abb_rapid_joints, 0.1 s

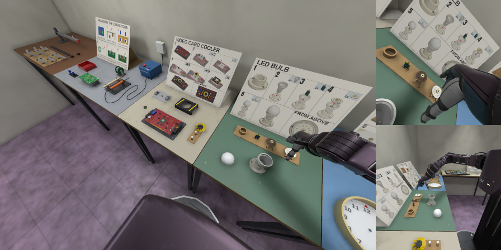R joints 93 55 -107 116 48 -63 76, 512 -178 108, 0 0 -100, 100 0 0, 60, tips 12 -10 103, 13 88 104, 5 37 67, -8 34 55, -18 33 50. Torso joints 618. Base. Camera 113 37 551, 50 32 -80, 54 -84 0
MoveAbsJ [93.3,54.5,-107.4,116.2,48.4,-62.5,75.7], vmax, fine, tool0;
g_MoveTo 59.9;
Set_thumb [12.4,-10.1,103.3];
Set_index [12.8,87.8,104.2];
Set_middle [4.9,36.9,66.5];
Set_ring [-8.1,33.7,55.4];
Set_little [-17.5,32.6,50.0];
Set_torso [618.0];
Set_base [0.0,0.0,0.0];

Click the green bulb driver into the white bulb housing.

MoveAbsJ [93.4,54.4,-107.3,116.2,48.4,-62.6,75.7], vmax, fine, tool0;
g_MoveTo 57.9;
Set_thumb [12.5,-7.7,103.8];
Set_index [12.7,86.0,104.5];
Set_middle [4.7,36.2,62.0];
Set_ring [-8.1,33.9,54.9];
Set_little [-17.3,32.5,50.0];
Set_base [-0.1,-0.1,0.0];
